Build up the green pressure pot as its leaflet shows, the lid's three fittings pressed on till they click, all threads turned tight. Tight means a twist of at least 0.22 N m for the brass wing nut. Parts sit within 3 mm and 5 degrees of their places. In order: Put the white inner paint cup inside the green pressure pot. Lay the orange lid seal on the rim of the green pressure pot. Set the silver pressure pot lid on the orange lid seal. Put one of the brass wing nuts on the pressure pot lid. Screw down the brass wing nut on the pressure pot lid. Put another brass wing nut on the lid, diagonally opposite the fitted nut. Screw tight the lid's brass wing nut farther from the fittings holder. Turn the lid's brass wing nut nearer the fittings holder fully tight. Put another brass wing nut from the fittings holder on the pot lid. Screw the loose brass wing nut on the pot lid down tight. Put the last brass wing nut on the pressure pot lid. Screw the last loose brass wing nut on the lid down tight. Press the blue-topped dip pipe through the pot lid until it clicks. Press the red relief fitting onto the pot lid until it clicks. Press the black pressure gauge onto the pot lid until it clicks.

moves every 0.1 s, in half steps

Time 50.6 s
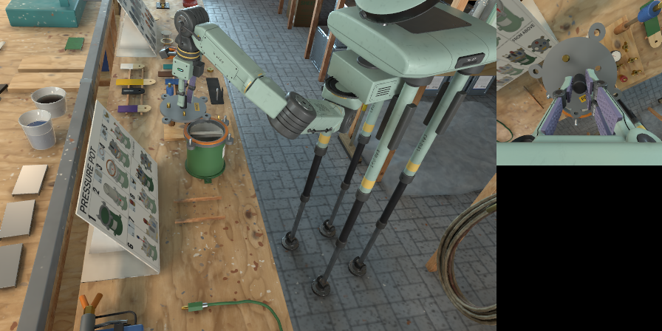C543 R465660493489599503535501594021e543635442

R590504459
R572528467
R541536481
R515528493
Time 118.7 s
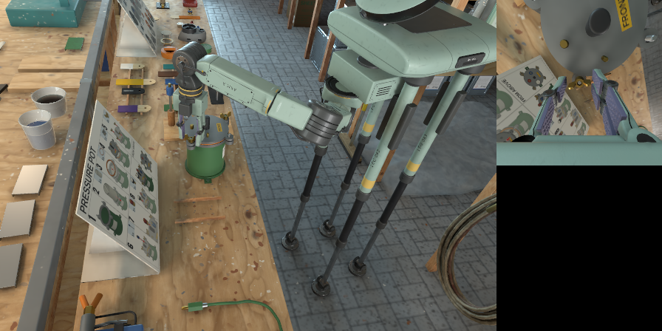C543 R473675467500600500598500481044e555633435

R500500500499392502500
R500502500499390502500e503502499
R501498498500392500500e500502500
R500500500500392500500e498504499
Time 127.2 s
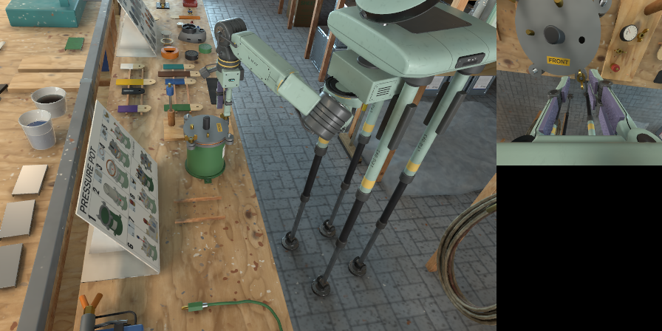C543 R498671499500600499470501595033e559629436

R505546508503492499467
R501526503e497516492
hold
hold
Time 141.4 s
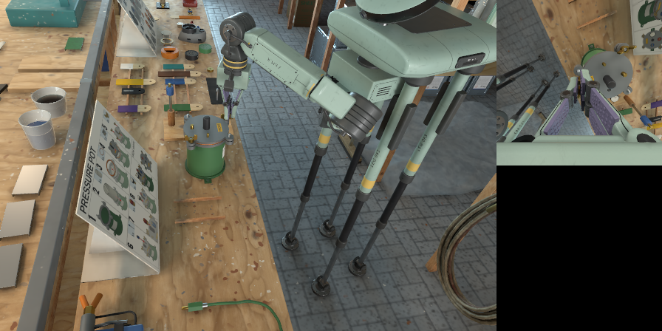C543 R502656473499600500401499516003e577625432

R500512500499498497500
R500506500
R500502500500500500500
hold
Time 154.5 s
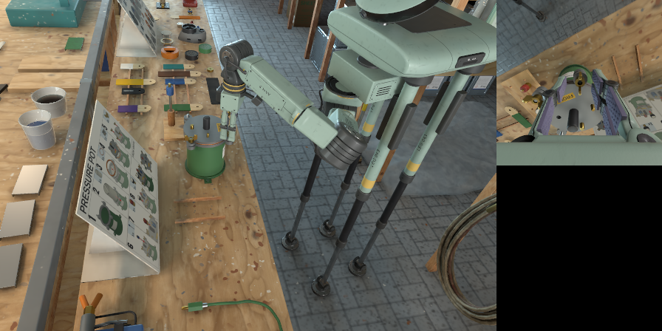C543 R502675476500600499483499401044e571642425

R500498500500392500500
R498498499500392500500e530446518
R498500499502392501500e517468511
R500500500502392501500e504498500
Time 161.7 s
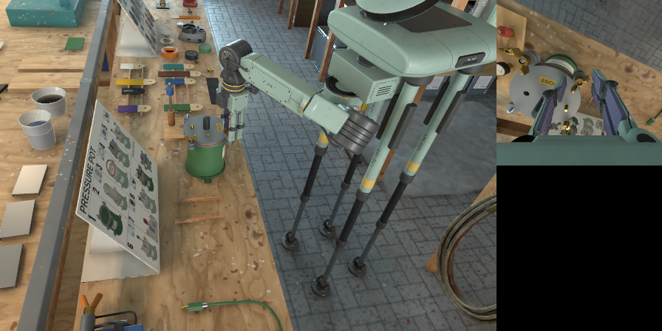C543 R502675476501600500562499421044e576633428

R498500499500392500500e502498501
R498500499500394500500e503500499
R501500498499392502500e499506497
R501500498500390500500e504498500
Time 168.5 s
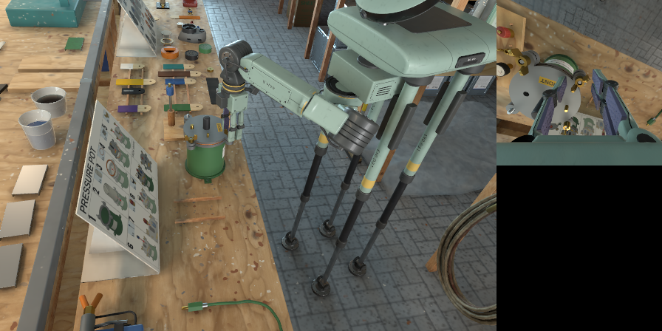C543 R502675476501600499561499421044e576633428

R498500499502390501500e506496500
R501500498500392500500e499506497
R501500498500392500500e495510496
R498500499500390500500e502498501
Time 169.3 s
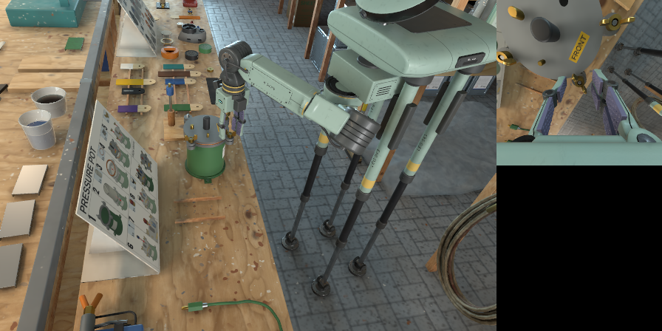C543 R502675476500600501573499568044e576632428

R503500499498392499500e501504498
R500500500500390500500e499504497
R500500500500394500500e501502498
R500500500500392500500e502500501
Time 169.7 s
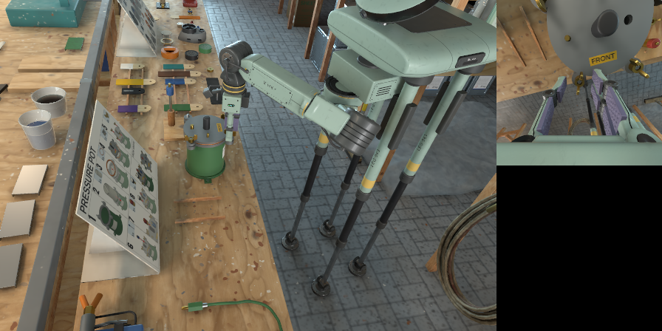C543 R502675476500600501499499600044e577633428

R500500500500390500500e504498501
R502500501500392500500e502498501
R502500501500390500500e497506497
R500500500500392500500e500498500
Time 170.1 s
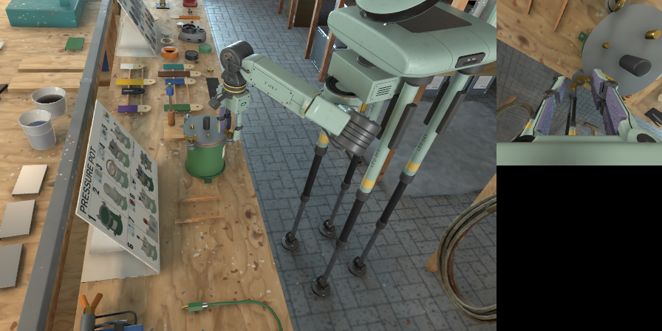C543 R502675476500600500433499574044e577633428

R500500500500392500500e501494503
R502500501498392499500e498502499
R500500500500390500500e494508498
R500500500500394500467e501496503
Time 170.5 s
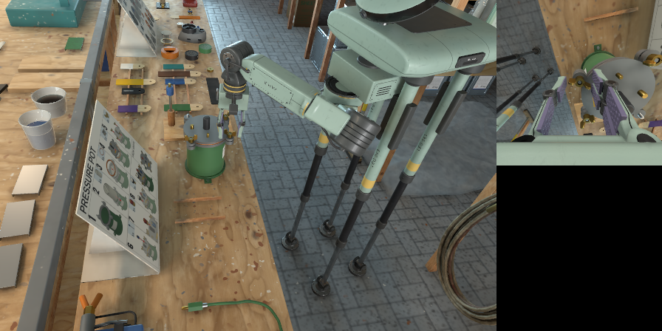C543 R502675476499600500400499491044e577633428

R499500502500402500500
R499500502500410500460e517462517
R500498500500434500464e508484507
R503500499501460498500e498510495
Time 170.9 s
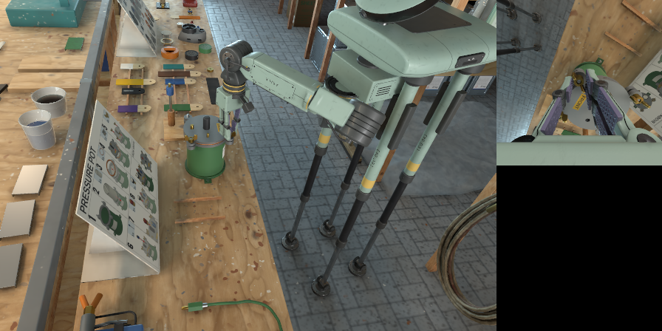C543 R502675476500600499422499438017e579628430

R504500500501480498500
hold
hold
R502498501500522500500
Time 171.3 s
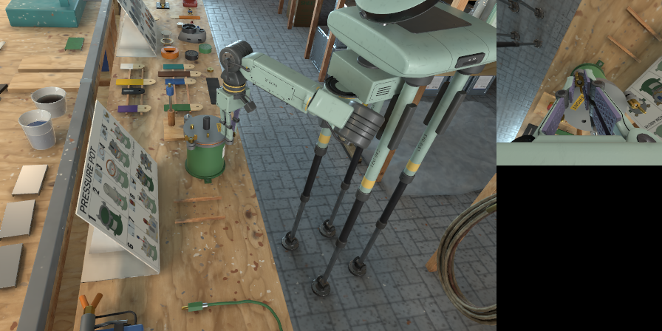C543 R502675476500600499424500435015e578629430

R502498501500542500500
R502498501500558500500e482536485
R500498500500570500500
R500498500500568500500
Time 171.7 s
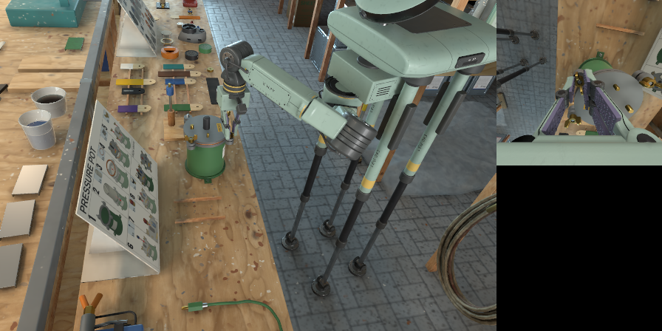C543 R502675476500600499403499474014e575636427

R500500500500558500500
R500500500500556500500
R500500500500556500500
R500500500501554498500e497506497
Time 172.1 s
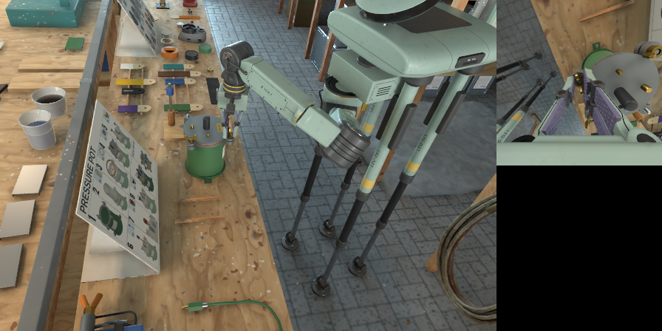C543 R502675476499600500401500517014e572641425

R500500500501556498500e503498499
R500500500500556500500
R500500500500554500500e498504499
R500500500500554500500e504494501
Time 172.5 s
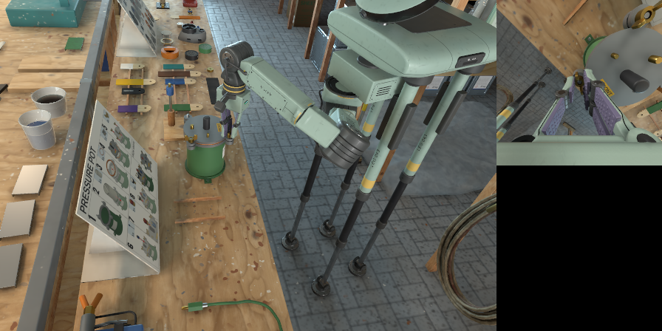C543 R502676476500600500414500551014e572641425

R500500500500554500500
R500500500500554500500e504496501
R500500500500554500500e506492502
R500500500500554500500
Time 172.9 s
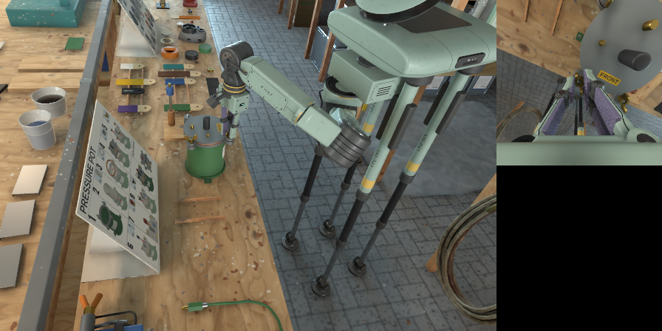C543 R502676476500600500446500584014e572641425

R500500500500554500500e496506499
R500500500500556500500e504494501
R500500500500556500500
R500500500501556498500e502494501
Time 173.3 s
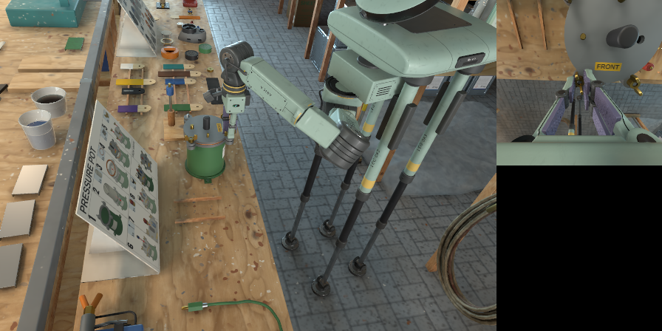C543 R502676476500600500480500598014e572642425

R500500500501554498500e506490502
R500500500500542500500
R500500500500496500500
hold
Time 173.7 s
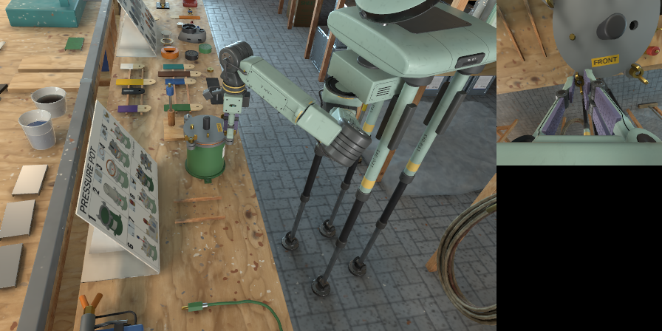C543 R502676476500600500498500600015e573640425

hold
hold
hold
R500500500500514500500
R498500499500528500500
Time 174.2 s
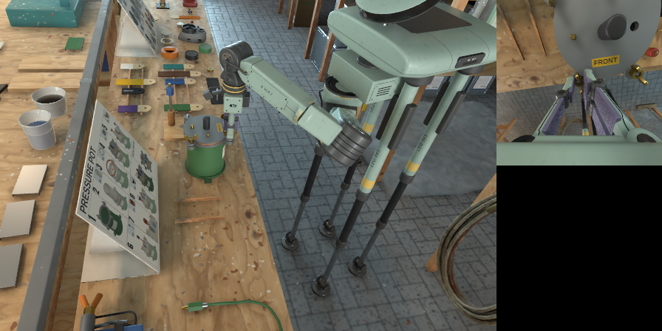C543 R502676476500600500501500600015e573640425

R498500499500532500500
R500500500500532500500e497506497
R500500500500522500500
hold
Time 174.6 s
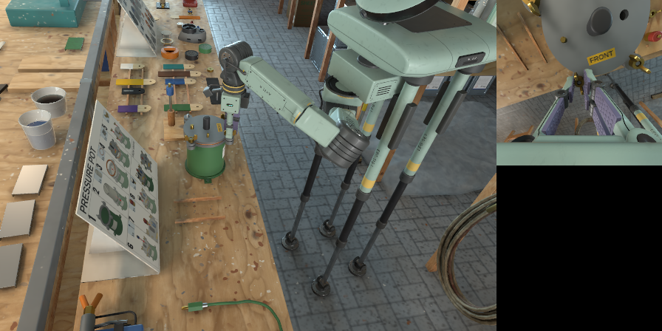C543 R502676476500600500518500598015e572641425

hold
R501500498502504501515
hold
R501500498500504500500
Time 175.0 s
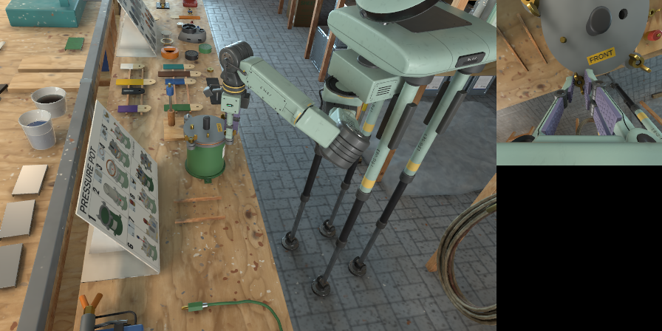C543 R502676476500600500520500598020e572642425

hold
hold
hold
R500494500500500500487
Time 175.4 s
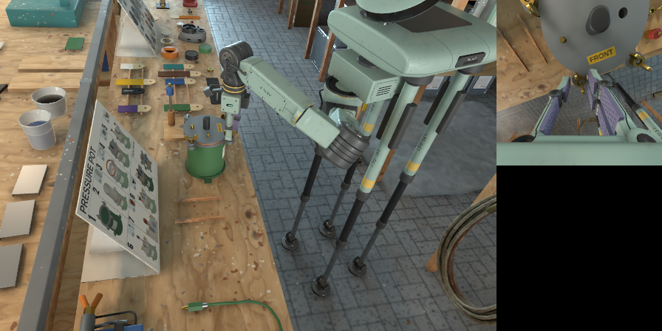C543 R502675476500600500521500598031e572642425

R499472502500502500500
R497450507500508500500
R485444535500526500500
R472452568500544500500
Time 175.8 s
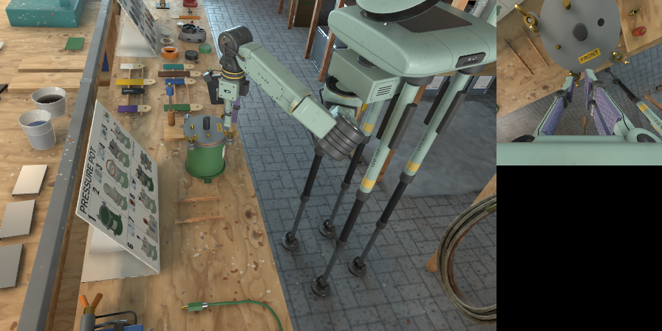C543 R500665481500600500535500594018e568638428

R461478592500548500500
R457508603500544500500
R457520608500542500500
R456520610500542500500
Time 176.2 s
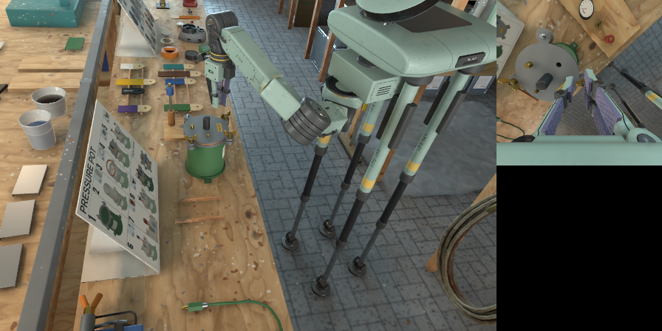C543 R490666504501600500564500577018e548635438

R454522609501542503500
R456526605501542503500
R463542593502542501500
R468562578502542501500
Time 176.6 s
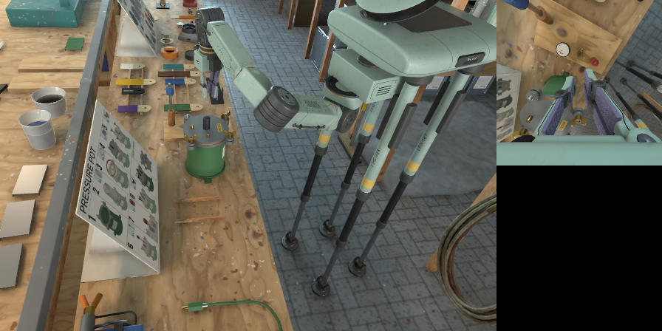C543 R482674526501600500585499552018e530637452

R478580554501542503500
R487590529501538503500
R493594512502532501500
R499592504502530501500
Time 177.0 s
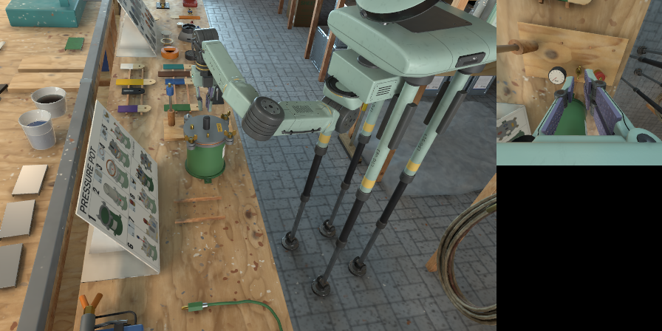C543 R479693532500600500596500527018e523648455

R500566500500522500500
R501544498500512500500
R502524501502506501500
R500510500
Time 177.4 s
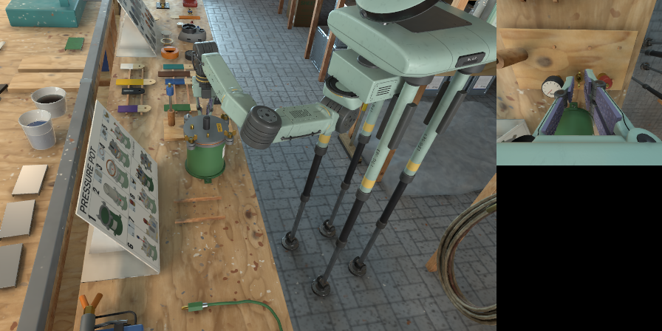C543 R479702532500600500598500518018e522654453

R500504500500502500500
hold
hold
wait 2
R500518500499504502500
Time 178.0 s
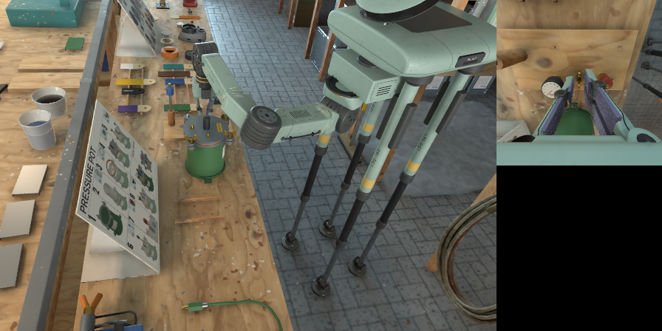C543 R479702532500600500598500517018e522654453

R503536499499506502500
R503538499500504500500
R500528500
R500518500
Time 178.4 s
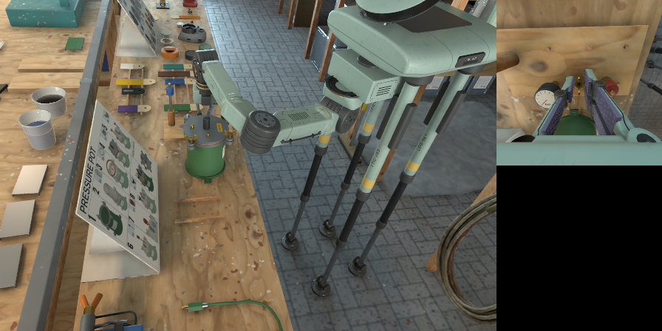C543 R479709532500600500599500514018e522658452

R500510500
R500504500
R500502500
R500500500500500500483
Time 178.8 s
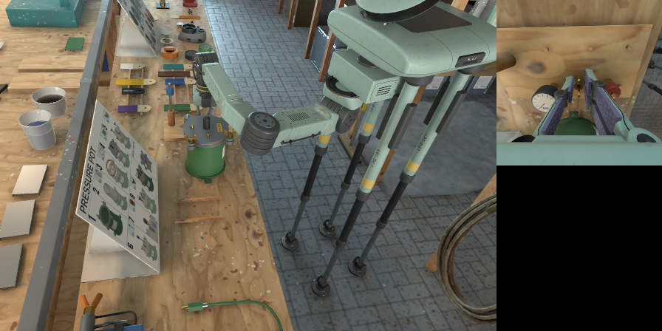C543 R479711532500600500599500515018e522658452

hold
hold
hold
hold
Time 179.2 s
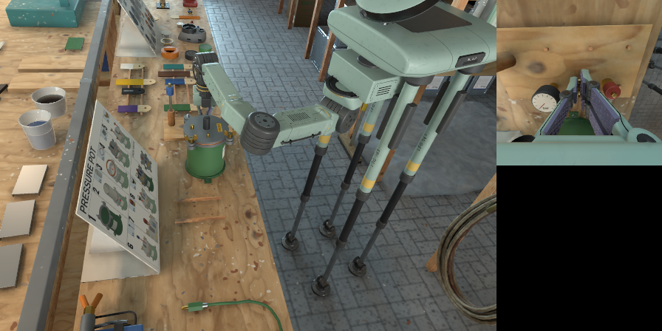C543 R479711532500600500599500515004e522658452

hold
hold
hold
hold
hold
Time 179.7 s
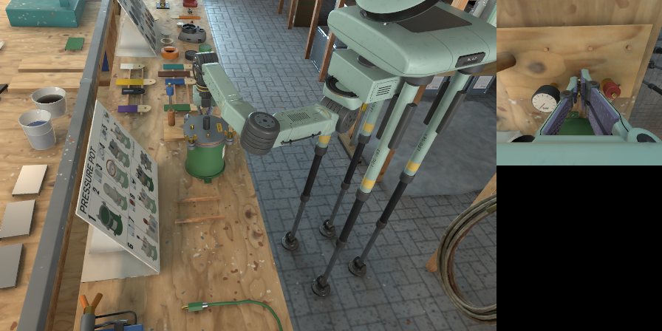C543 R479711532500600500599500515003e522658452

R500482500500494500500
R498462499500480500500
R498446495500452500500e505470504
R496436488500426500500e510460502
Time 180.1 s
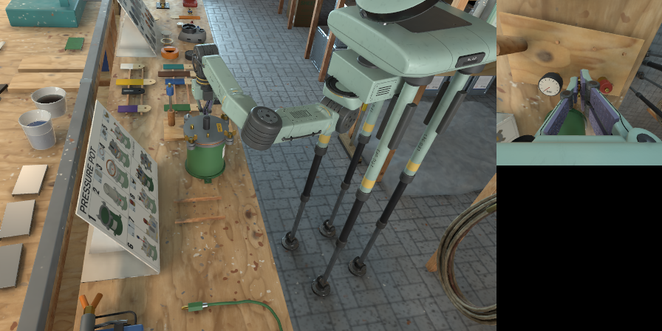C543 R479702531500600500592500540003e523654453

R492434476500412500500
R488438463500410500500
R487444456498412499500
R483444455498412499500
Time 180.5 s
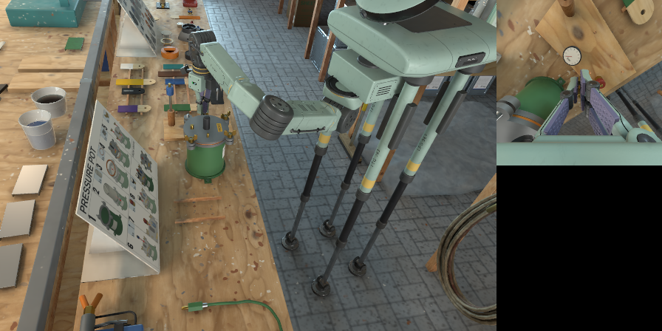C543 R476688523500600499546501589003e528643451

R483442455500412500500
R484442453500412500500
R484444453500410500500
R484444453500410500500e517482496
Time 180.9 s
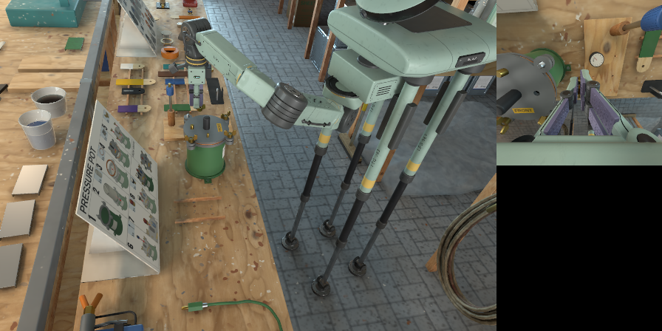C543 R473676512500600500480500598003e535633450

R485444454498412499500e511488498
R484444453498410499500e518470505
R485444456498412499500e513476505
R485444454500410500500e509484504
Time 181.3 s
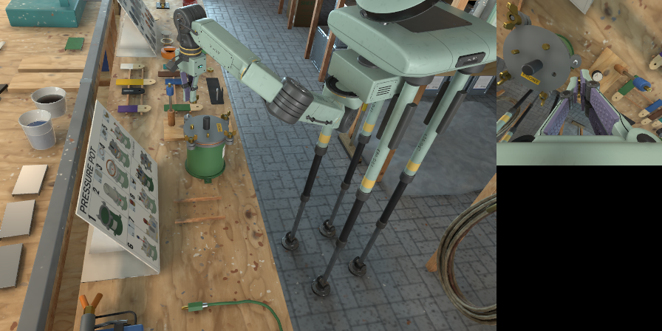C543 R469663502501600500423500563003e538629450

R484450453500412500500e512476507
R484458458498418499500e504488506
R490482475497448501500e496506499
R497508492
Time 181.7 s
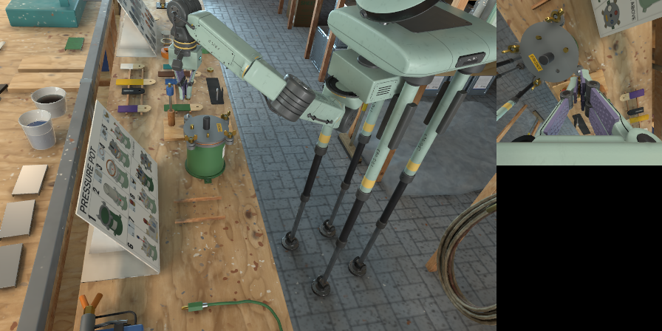C543 R467656495500600500402500521003e539627451

R501512498500498500500
R500506500
hold
hold
hold
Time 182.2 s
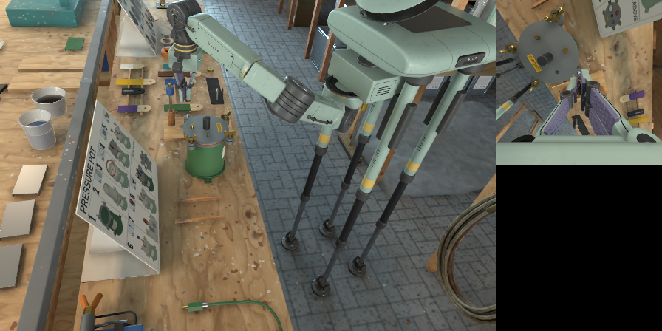C543 R467658495500600500402500520003e539628450

hold
hold
R502516501
R502534501
R500546500
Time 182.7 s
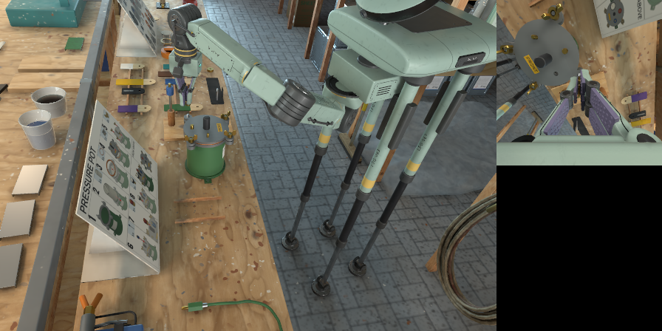C543 R467663495500600500402500520003e539629449

R501546503
R501538503
R500528500
R501520498
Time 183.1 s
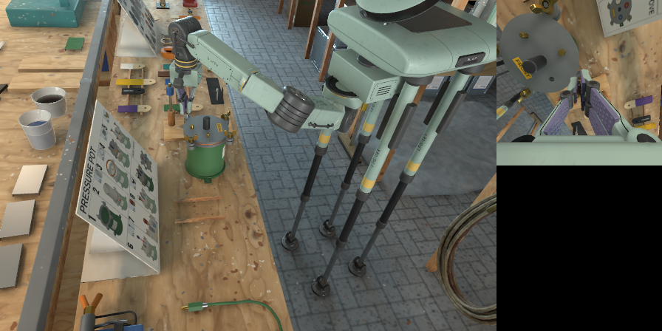C543 R467671495500600500402500520003e539633446

R500516500
R500510500
R500508500
hold
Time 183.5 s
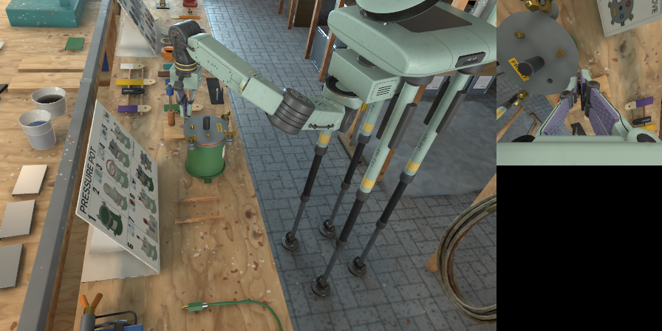C543 R467672495500600501402500520003e539634445

hold
R500504500498520499500
R497506501498542499515
R495506502500572500500
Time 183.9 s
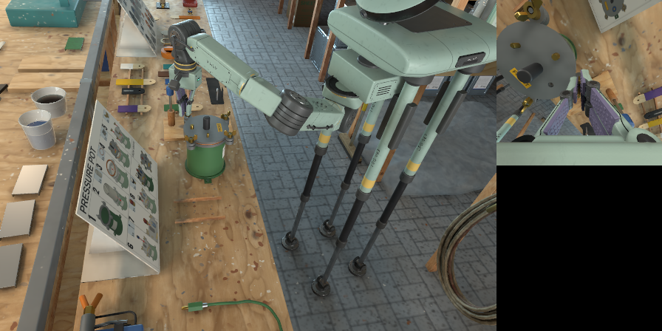C543 R466672495500600500406500535004e538635446

R493504506500596500500
R493502508500608500500
R491504512500610500500
R496502511500612500500e485514507
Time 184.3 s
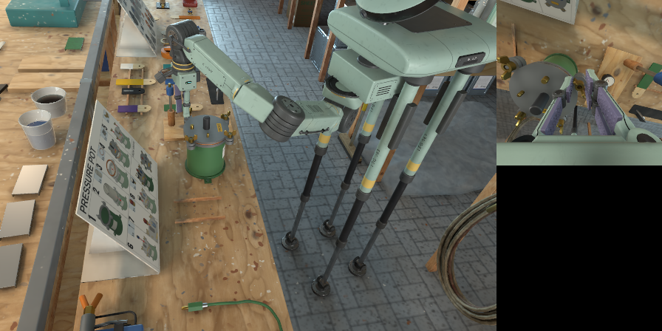C543 R465673497500600500467500594022e534640446

R500500511500608500500e496500505
R505502510500608500500
R508502507500610500500e503500497
R509502504502608501500e507500494
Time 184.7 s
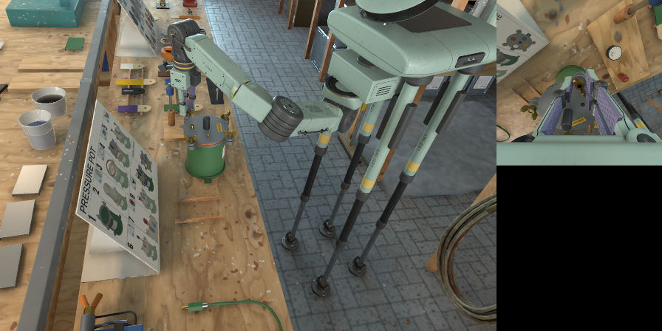C543 R466673499500600500547500589021e533641447

R510502502500608500500e502508494
R508504497500610500500e507500494
R506504496502608501490
R504502495502608501500e506496496
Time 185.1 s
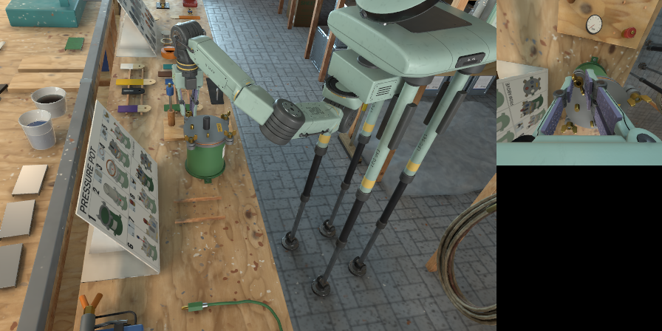C543 R468674499500600501597500526019e534642445

R500502496500606500500
R499500497500610500500e498504499
R500500500500608500500e502494501
R500500500500608500500
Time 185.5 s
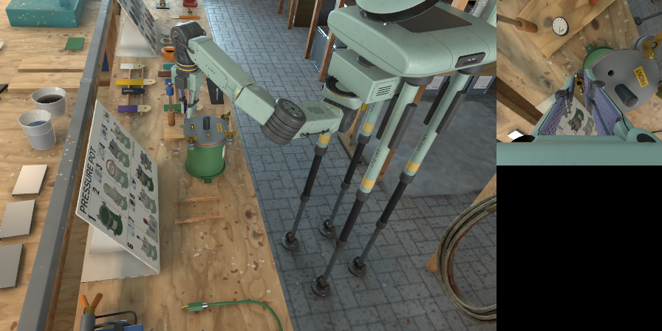C543 R468674498500600501585501447016e535642445

R500500500498608499500e501494503
R500500500500610500500e501494503
R500500500500610500500e498504499
R500500500500610500500e500498500
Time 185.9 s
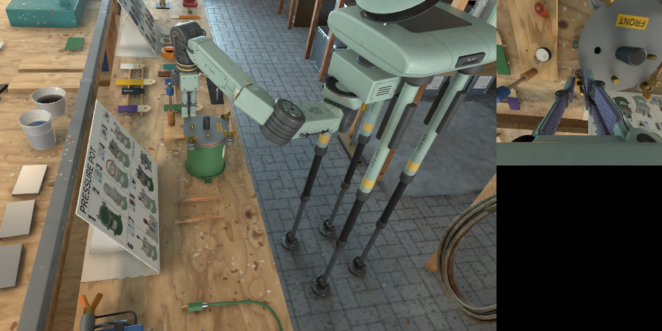C543 R468674498500600500517500401015e535642445

R500500500500606500500
R500500500500608500500
R500500500500602500500
R501500503500564500500
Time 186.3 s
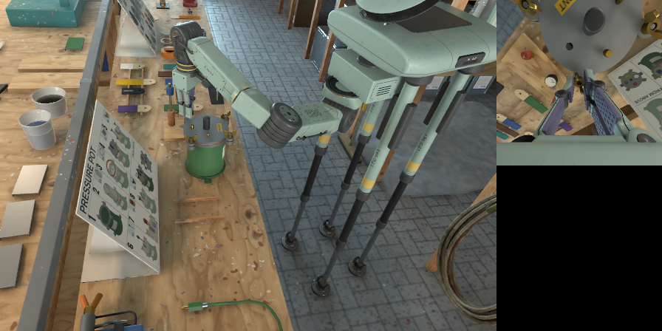C543 R468674498500600500450500414015e533645445

hold
hold
hold
R501500503502498501529
R501502503502494501500
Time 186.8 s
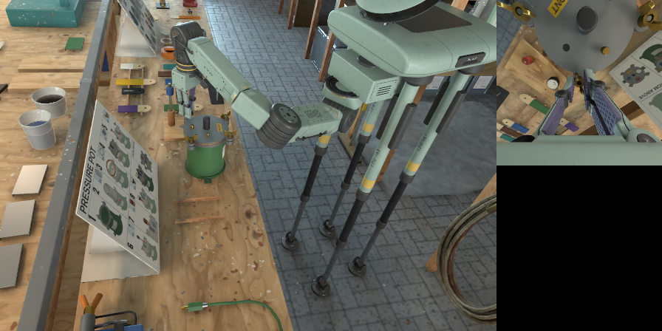C543 R468674498500600500442500418016e533646445

R501502503500482500500
R500500500498464499500
R498500499500434500500e510478502
R498500499500404500500
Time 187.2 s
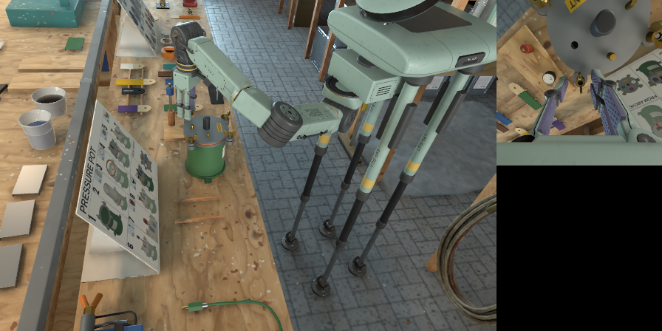C543 R468674499500600500468500405044e534643445

R500500500500392500500
R500500500502390501500
R501500498500392500500
R498498499500392500500
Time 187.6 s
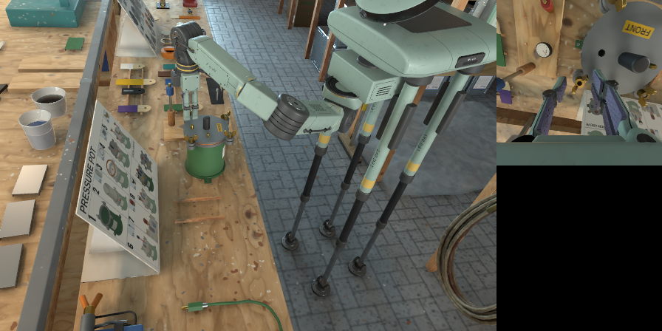C543 R468675498500600500538500408045e537637445

R498498499500390500500
R501500498500390500500e512480502
R500500500500390500500e506490500
R500500500500392500500e501502498
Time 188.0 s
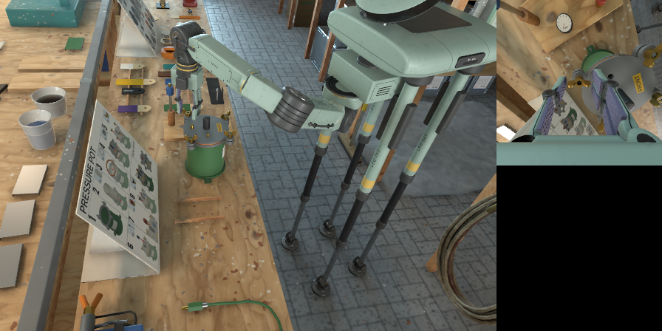C543 R468674498500600500597500477045e539633446

R500500500500394500500e501502498
R501502498500392500500e504494500
R501500498500390500500e503498499
R500500500500390500500e502498501
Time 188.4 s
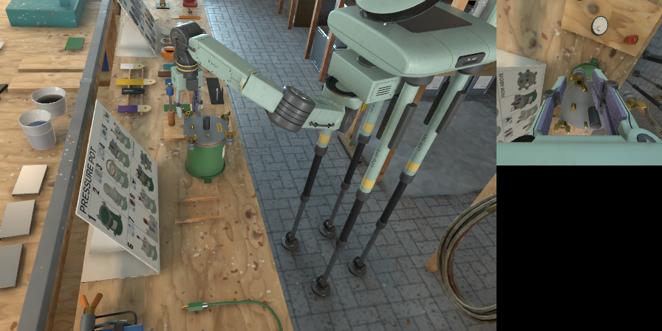C543 R468674498500600500583500556045e539633446

R500500500500392500500e498502499
R500500500500390500500e500500500
R500500500500392500500e498504499
R501500498498392499500e500500500
